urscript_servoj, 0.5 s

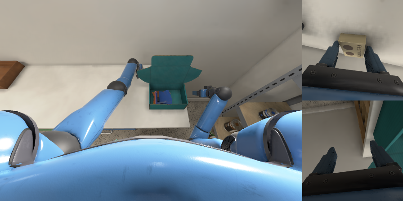R joints 29 1 126 18 -98 -27, 482 -357 120, 54 5 -84, -9 100 0, 80. L joints -8 51 28 1 -45 7, 803 117 21, 54 -9 -84, 3 100 -8, 61. Torso joints 666. Base. Head 0 63. Camera 94 0 751, 46 0 -89, 0 -100 0
servoj([0.5001, 0.0153, 2.1930, 0.3141, -1.7056, -0.4643]) # right
rq_move(37) # right
servoj([-0.1319, 0.8858, 0.4800, 0.0186, -0.7845, 0.1166]) # left
rq_move(89) # left
set_torso([0.666])
set_base([0.000, 0.000, 0.0000])
set_head([-0.0001, 1.0979])

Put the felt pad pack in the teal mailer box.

servoj([-0.1320, 0.8932, 0.4631, 0.0185, -0.7761, 0.1171]) # left
rq_move(105) # left
set_base([0.000, 0.000, -0.0002])
